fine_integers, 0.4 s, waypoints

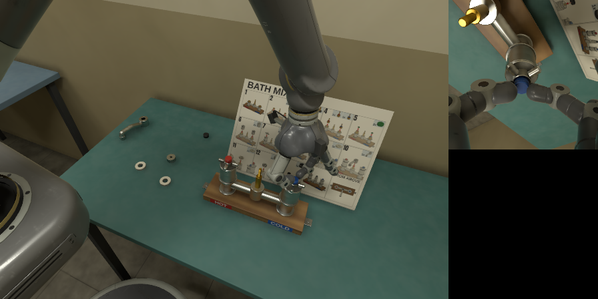R 516 -328 162, -4 -14 -99, 86 -51 4, 10, tips 0 -19 157, 30 96 176, 0 14 159, -30 102 174. Camera 72 -367 661, 62 34 -70, 49 -87 1
51576,-32758,16196,26416,14926,-1602,982,0,-1914,15744,3034,9580,17619,0,1399,15908,-3034,10165,17416

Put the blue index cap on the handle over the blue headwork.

51589,-32764,16454,26418,14928,-1627,0,0,-1018,15308,3034,9569,17628,0,-67,15136,-3034,10844,16933
